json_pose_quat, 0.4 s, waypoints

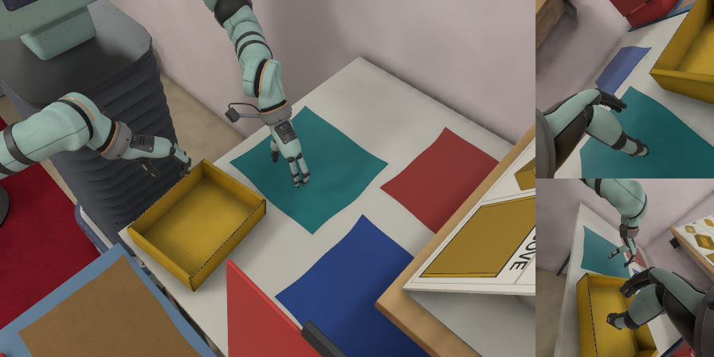R 435 -38 129, 8 10 -99, 64 75 13, 40, tips 13 13 104, 18 65 105, 3 66 105. L 556 164 51, 2 -1 -100, -99 16 -2, 70, tips 13 0 105, 18 -81 106, 4 -84 105. Base. Camera 917 -245 780, -42 41 -81, 71 71 -1
{"right": {"position": [0.435, -0.038, 0.129], "rotation": [0.019, 0.344, 0.937, 0.063], "gripper": 0.040, "thumb": [0.013, 0.013, 0.104], "index": [0.018, 0.065, 0.105], "middle": [0.003, 0.066, 0.105]}, "left": {"position": [0.556, 0.164, 0.051], "rotation": [0.007, -0.647, 0.762, -0.009], "gripper": 0.070, "thumb": [0.013, 0.000, 0.105], "index": [0.018, -0.081, 0.106], "middle": [0.004, -0.084, 0.105]}, "base": [0.000, 0.000, 0.000]}

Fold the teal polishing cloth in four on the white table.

{"right": {"middle": [0.003, 0.065, 0.105]}, "left": {"position": [0.556, 0.218, 0.056], "rotation": [0.005, -0.659, 0.752, -0.009], "gripper": 0.061, "thumb": [0.012, -0.003, 0.105], "index": [0.018, -0.076, 0.106], "middle": [0.004, -0.076, 0.105]}}
